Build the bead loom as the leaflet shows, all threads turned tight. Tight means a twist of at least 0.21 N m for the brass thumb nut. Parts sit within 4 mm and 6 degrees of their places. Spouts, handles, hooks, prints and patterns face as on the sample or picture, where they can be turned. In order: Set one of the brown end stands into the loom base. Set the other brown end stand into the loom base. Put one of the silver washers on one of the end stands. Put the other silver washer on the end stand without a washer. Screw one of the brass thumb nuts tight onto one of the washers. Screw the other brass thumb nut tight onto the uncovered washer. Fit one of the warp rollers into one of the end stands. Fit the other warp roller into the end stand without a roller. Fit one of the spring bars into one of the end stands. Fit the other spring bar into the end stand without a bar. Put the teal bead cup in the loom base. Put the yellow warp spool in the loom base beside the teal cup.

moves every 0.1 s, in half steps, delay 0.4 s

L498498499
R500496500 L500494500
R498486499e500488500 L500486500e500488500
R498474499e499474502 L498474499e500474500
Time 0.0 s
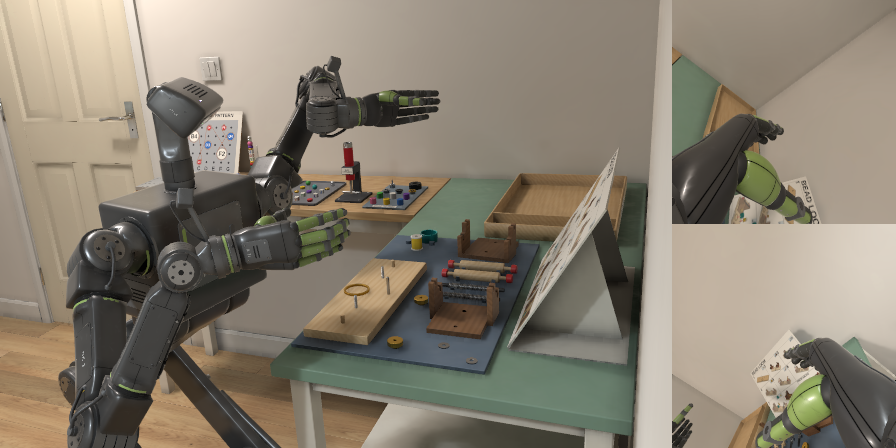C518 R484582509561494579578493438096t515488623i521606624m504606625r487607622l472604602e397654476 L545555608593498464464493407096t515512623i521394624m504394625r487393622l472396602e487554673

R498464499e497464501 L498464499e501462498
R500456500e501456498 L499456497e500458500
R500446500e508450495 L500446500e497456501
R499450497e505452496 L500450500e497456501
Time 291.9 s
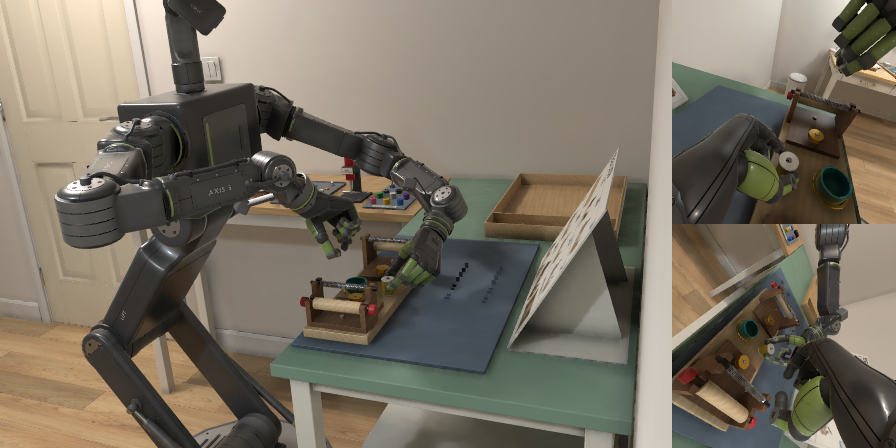C518 R496612541541589482542499591008t518530606i518564608m506543574r490540566l479539559e405568488 L517640566426567491489502599010t517471624i516436625m507455563r490457556l478458551e519595660

L498502503t500503500i500497500
Lt500505500i500495500
Lt499507500i500492500m500501505r500500503l501502503
L499496502t499505500i500494500m500501506r500501504l500501503
Lm500500506r500502507l501502505
Lm499500506r500501504l500501503
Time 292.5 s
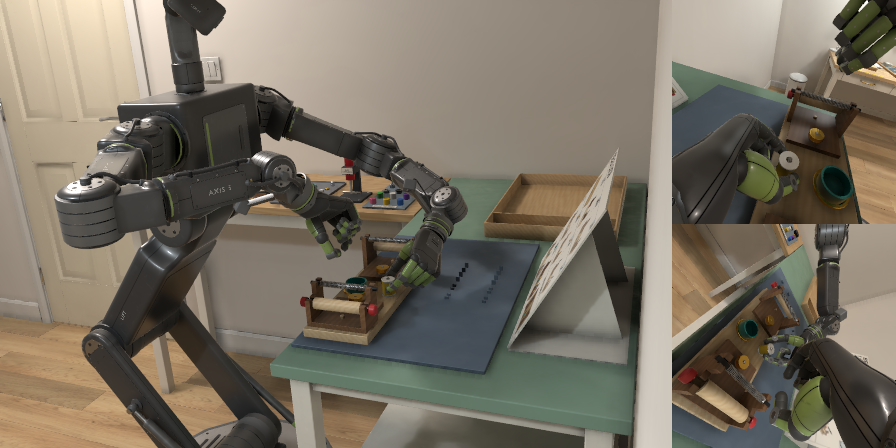C518 R497612541541589482542499591008t518530606i518564608m506543574r490540566l479539559e405568488 L517640566426567491489502599013t516473624i515434625m507455563r490457556l478458551e519595660

Lm499500506r500500504
Lr500500502l500500502
Lm500500502r500500502
Lr500500502
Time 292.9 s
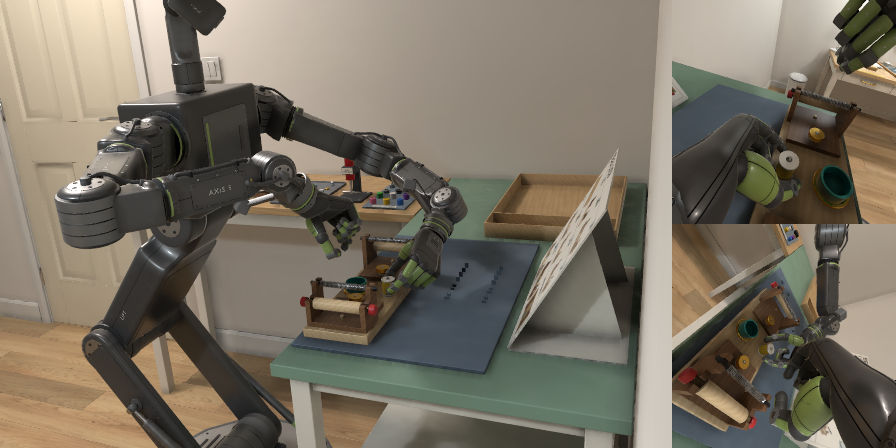C518 R496612541541589482542499591008t518530606i518564608m506543574r490540566l479539559e405568488 L517640566426567491489502599022t515479624i515428625m507456569r490459561l479460555e519596660

Lr500500502l500500502
hold
L500498504r500501501
hold
L500498504
Ll501501500
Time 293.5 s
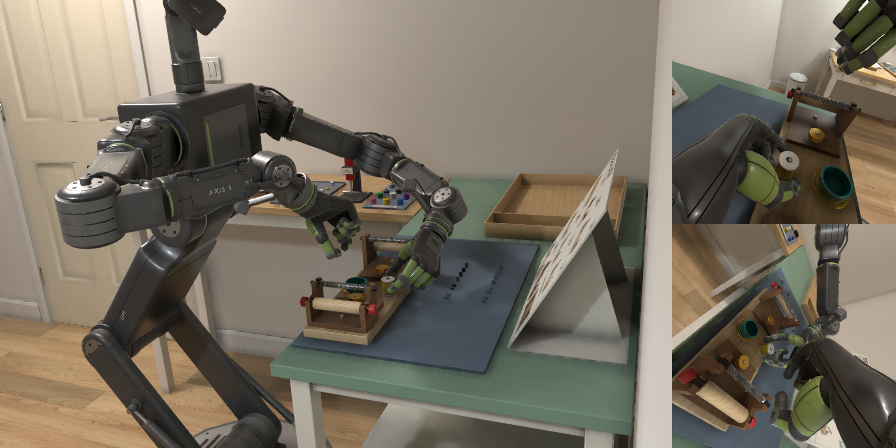C518 R497612541541589482542499591008t518530606i518564608m506543574r490540566l479539559e405568488 L517640566426567491489502599022t515479624i516427625m506456574r490459565l478460559e519596660

Lm500500501
hold
L501488503
L507472504
L514452511
L522434521
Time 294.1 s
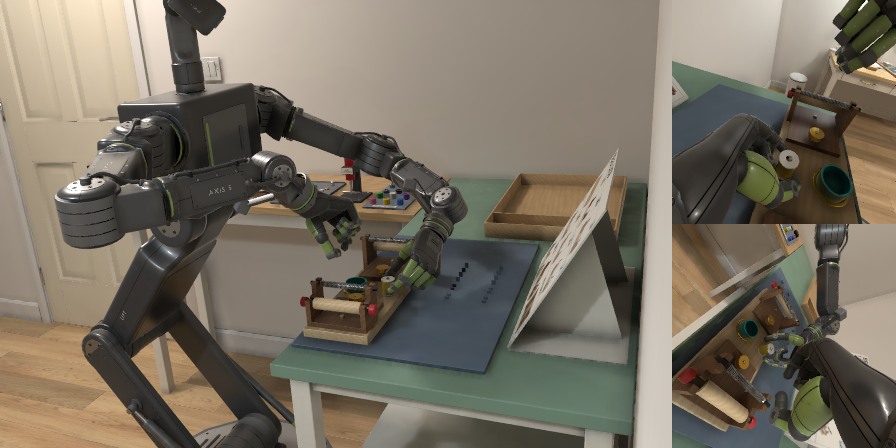C518 R497612541541589482542499591008t518530606i518564608m506543574r490540566l479539559e405568488 L517640566426567491489502599022t515479624i516427625m506457574r490460566l479461560e519596661

L529424532e518458525
L534426544
L536428553
L538430556
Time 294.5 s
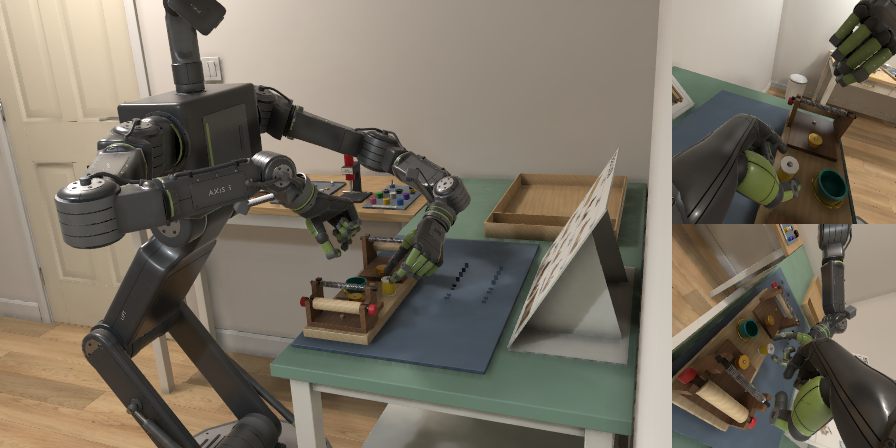C518 R497612541541589482542499591008t518530606i518564608m506543574r490540566l479539559e405568488 L519633568426567491489502599022t515479624i516427625m506457574r490460566l479461560e520593662

L538432556
L536438555
L530446547
L523458535e504474512
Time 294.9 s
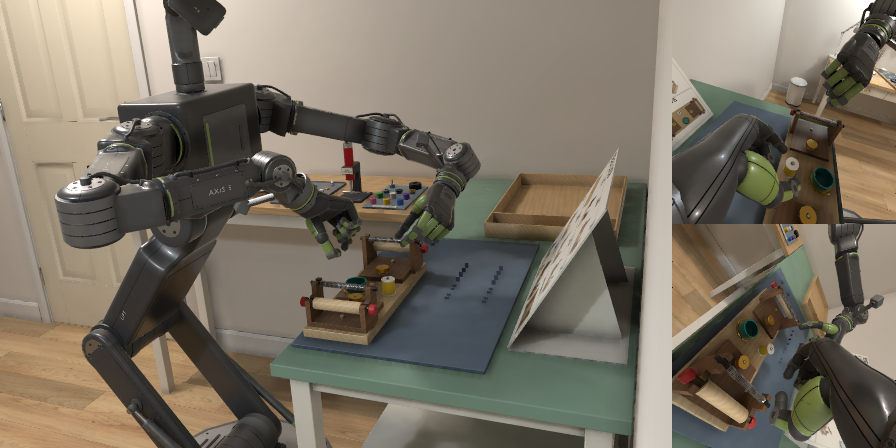C518 R497612541541589482542499591008t518530606i518564608m506543574r490540566l479539559e405568488 L527617577426567491489502599022t515479624i516427625m506457574r490460566l479461560e523585669

L514474523
L505488510
hold
L497498501
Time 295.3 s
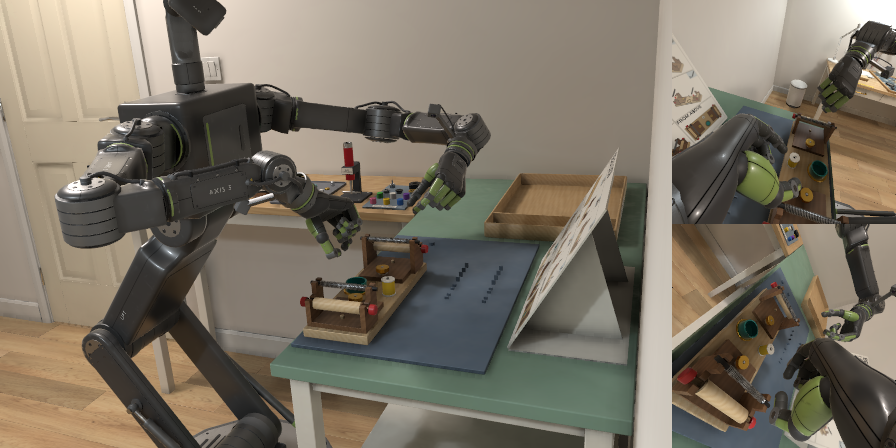C518 R497612541541589482542499591008t518530606i518564608m506543574r490540566l479539559e405568488 L535605588426567490489502599022t515479624i516427625m506457574r490460566l479461560e524579676

hold
hold
hold
hold
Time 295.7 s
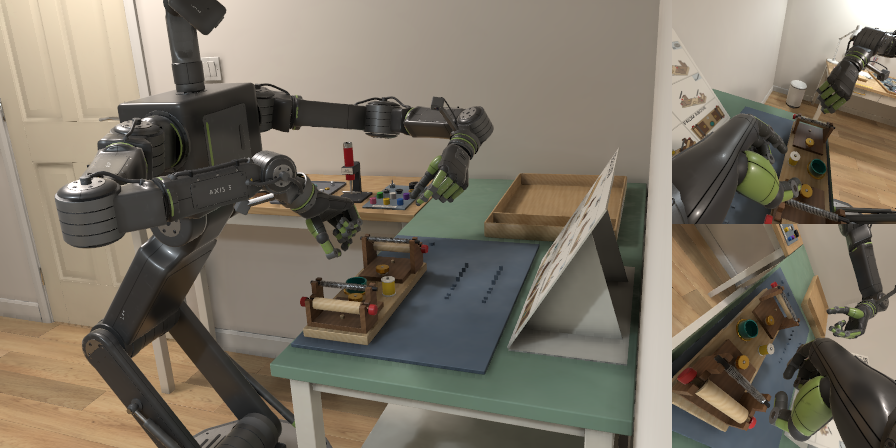C518 R497612541541589482542499591008t518530606i518564608m506543574r490540566l479539559e405568488 L536603590426567491489502599022t515479624i516427625m506457574r490460566l479461560e524576677

hold
hold
hold
hold
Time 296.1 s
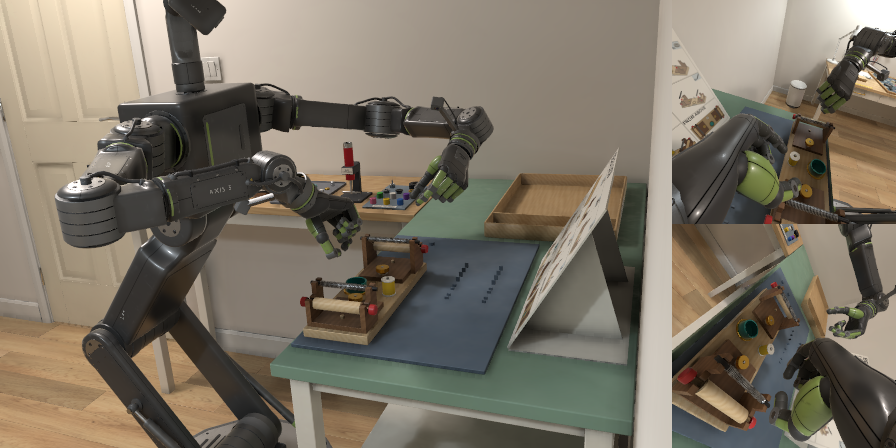C518 R497612541541589482542499591008t518530606i518564608m506543574r490540566l479539559e405568488 L536603590426567491489502599022t515479624i516427625m506457574r490460566l479461560e524576677

hold
hold
hold
hold
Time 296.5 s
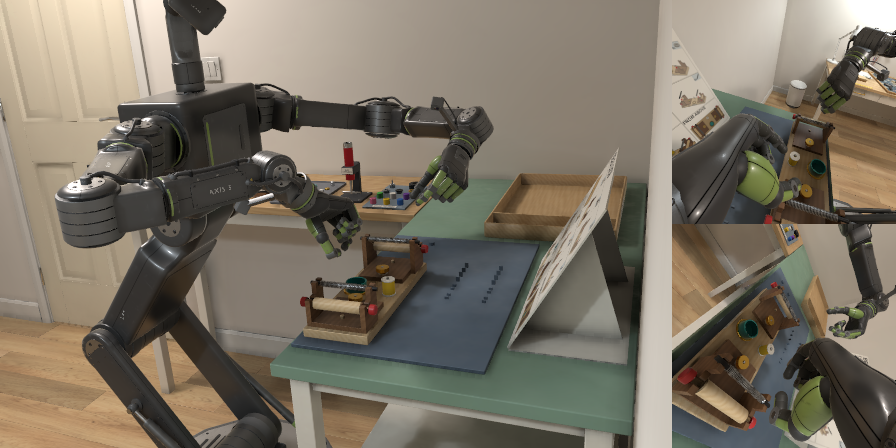C518 R497612541541589482542499591008t518530606i518564608m506543574r490540566l479539559e405568488 L536603590426567491489502599022t515479624i516427625m506457574r490460566l479461560e524576677

done
